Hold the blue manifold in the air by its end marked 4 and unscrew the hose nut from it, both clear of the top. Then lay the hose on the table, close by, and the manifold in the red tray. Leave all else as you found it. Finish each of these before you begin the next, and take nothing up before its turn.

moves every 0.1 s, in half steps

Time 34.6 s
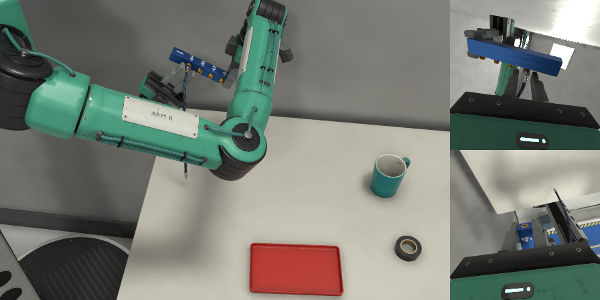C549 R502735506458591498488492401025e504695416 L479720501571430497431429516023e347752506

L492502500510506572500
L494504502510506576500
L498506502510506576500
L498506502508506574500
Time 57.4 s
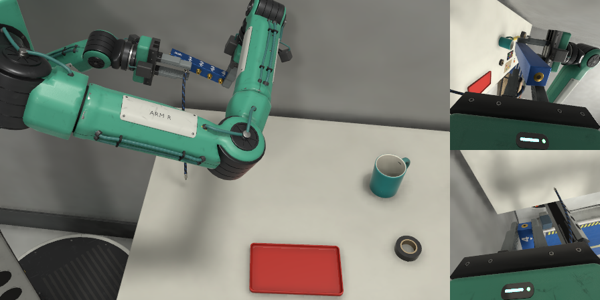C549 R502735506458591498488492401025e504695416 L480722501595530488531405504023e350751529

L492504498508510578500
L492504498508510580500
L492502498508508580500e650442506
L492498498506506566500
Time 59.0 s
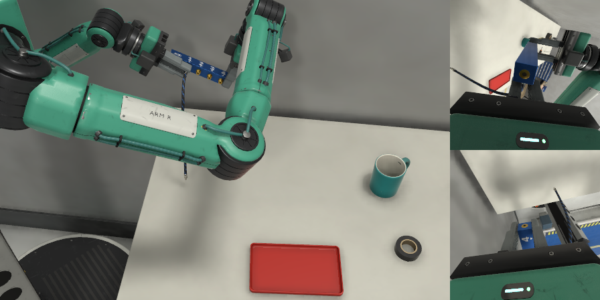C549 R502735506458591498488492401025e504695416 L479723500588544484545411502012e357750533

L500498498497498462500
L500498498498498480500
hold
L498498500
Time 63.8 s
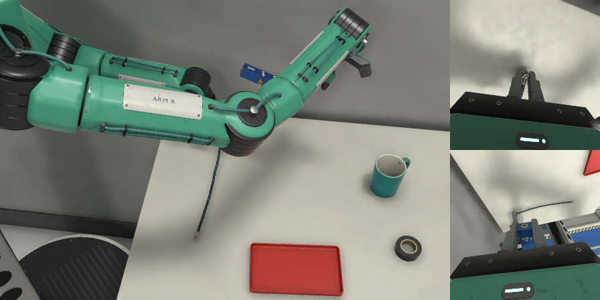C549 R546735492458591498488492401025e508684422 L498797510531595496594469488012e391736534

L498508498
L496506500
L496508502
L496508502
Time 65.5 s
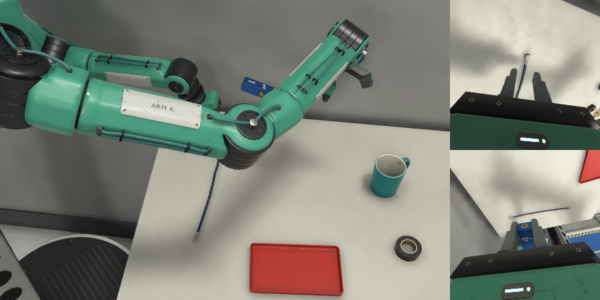C549 R547740483462593498488493401025e507686415 L491784506536593495592463488030e384739536

R514546406502498488500 L455440449500500492500
R516550404502498488500 L455444451500500492500
R514548406502498488500 L457448455498500492500
R514548406502498488500 L463456463498500492500
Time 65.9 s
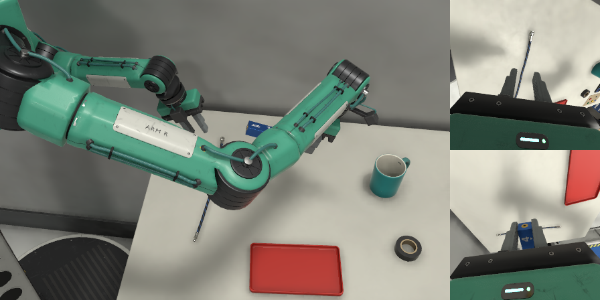C549 R551752462472596498489495401025e504689396 L482772495542591494590458489030e377743535

R514548404502498488500e482500428 L471466471500500494500
R514550404502498488500e480496430 L484480484
R514548404502496488500
R516548404502496488500
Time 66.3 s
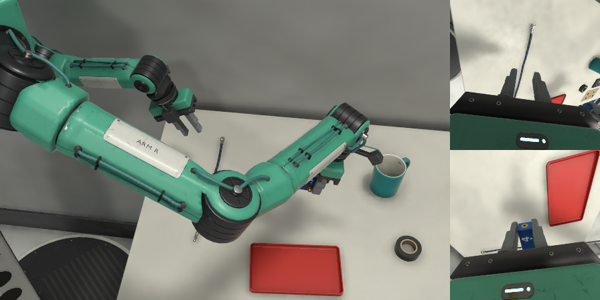C549 R555764441482598499491497400025e499688379 L479769493544590495589456489030e374745534

R516548406502498486500
R514548404502498486500
R512548406502498488500 L496498500
R512554412502498490500
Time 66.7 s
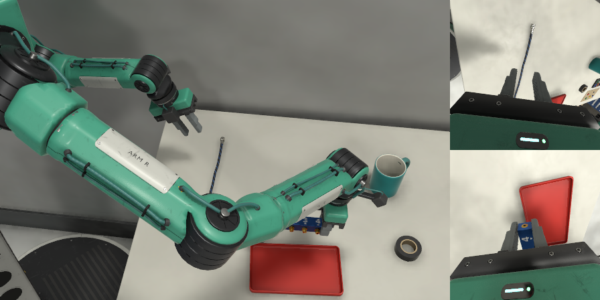C549 R558776420492600500492500400025e493688367 L479769493543590495589456489030e374744534

R510562420500498490500
R507566440
R503562460500500498500
R500552482500500498500e500522520
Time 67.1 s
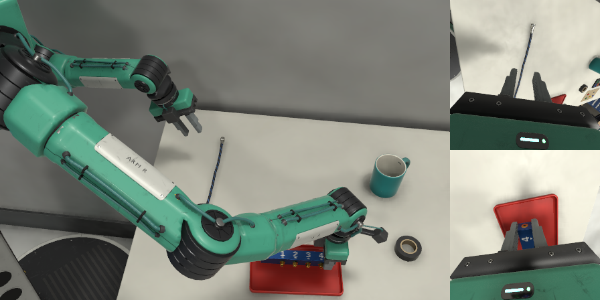C549 R560791408497600501493500400025e490691365 L480769493543590495589456489030e374744534

R498538494
R496516498
R494502500
hold
hold
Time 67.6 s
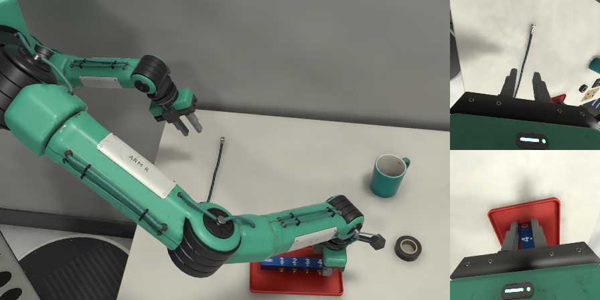C549 R560795408498600500493500400025e490694367 L479769493543590495589456489030e374744534

R496498502
R496502502
R496504500
R496504500
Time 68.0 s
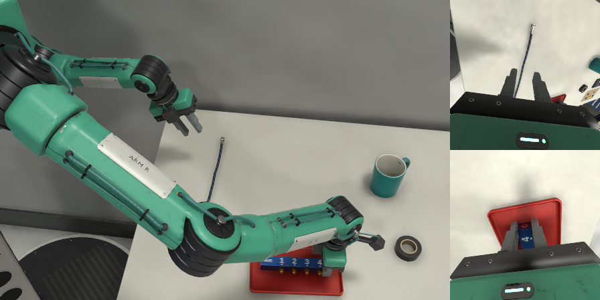C549 R560796408498600500493500400025e490694368 L480769493543590495589456489030e374744534

R496504500
R496506500
R498506500
R496496500
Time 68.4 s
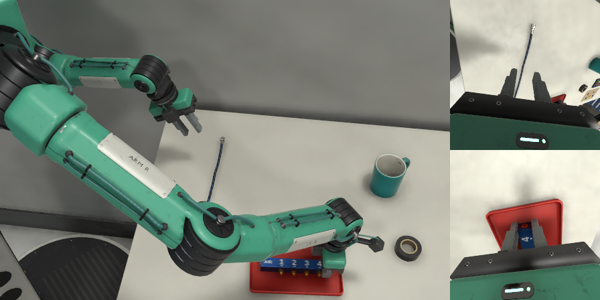C549 R560798408498600500493500400025e490695369 L479769493544590495589456489030e374744534

hold
R498496500
hold
hold
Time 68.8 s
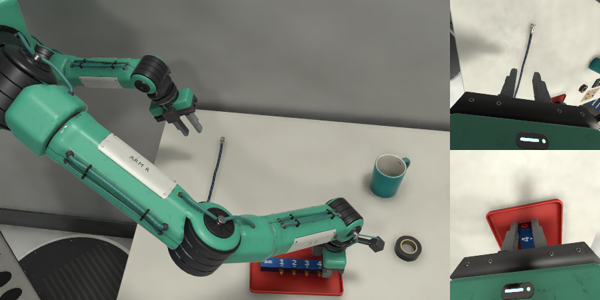C549 R560797408498600500493500400025e490695368 L480769493543590495589456489030e374744534

hold
R496496500500500500521
hold
hold
hold
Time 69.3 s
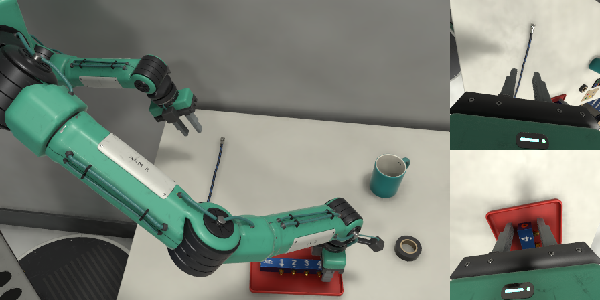C549 R560797408498600500493500400046e490695368 L479769493543590495589456489030e374744534

R498492500
R498468500
R498440500
R500420496
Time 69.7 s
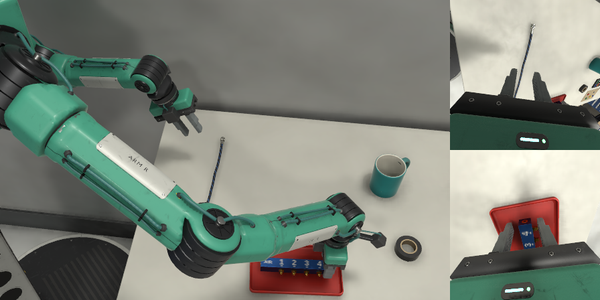C549 R560791408498600500493500400046e490692365 L480769493543590494589456489030e374744534

R504412490
R510412486
R512418484
R510432484
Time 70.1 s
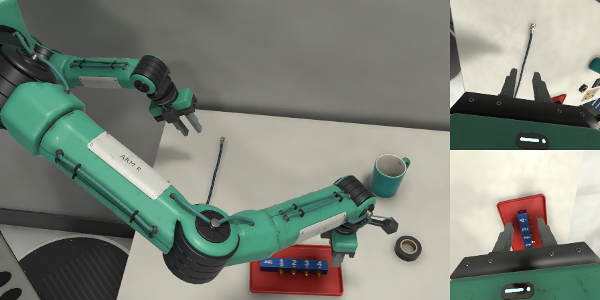C549 R562773405498600500493500400046e490683359 L479769493543590495589456489030e374744534

R508448486
R504470494
hold
hold
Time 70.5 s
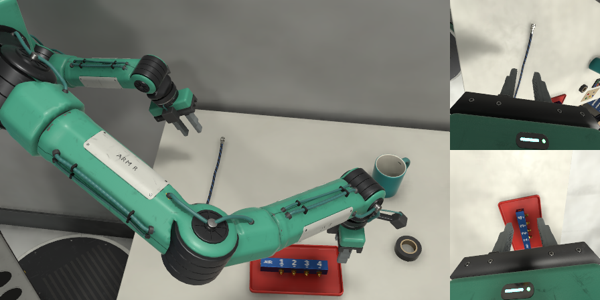C549 R564766403497600500493500400046e489680357 L479769493543590495589456489030e374744534

R496498500
hold
hold
hold
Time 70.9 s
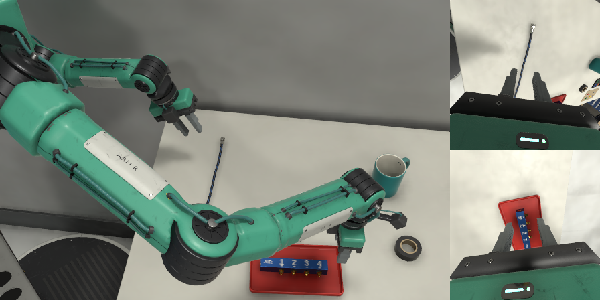C549 R564766403497600500493500400046e489680357 L479769493543590495589456489030e374744534

hold
hold
hold
hold
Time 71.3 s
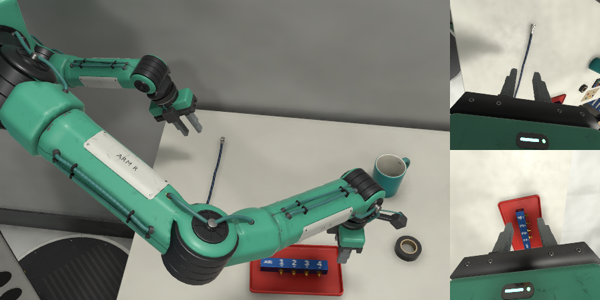C549 R564766403497600500493500400046e489680357 L479769493543590495589456489030e374744534

done
